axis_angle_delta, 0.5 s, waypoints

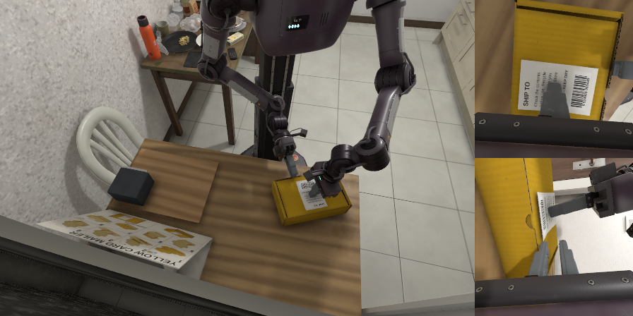R 379 -59 98, 98 4 -20, 20 1 98, 16. L 467 -15 86, 1 -23 -97, -100 -3 0, 0. Base. Camera 804 -309 906, -55 6 -83, 18 98 -5

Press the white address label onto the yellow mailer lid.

right position: 2.2 -2.1 -1.4; rotation: 0.52 -0.71 -0.47 0.1
left position: 0.0 0.1 -0.5; rotation: 0.21 0.08 0.97 0.5; gripper: 4.0
base: 0.0 0.0 0.0
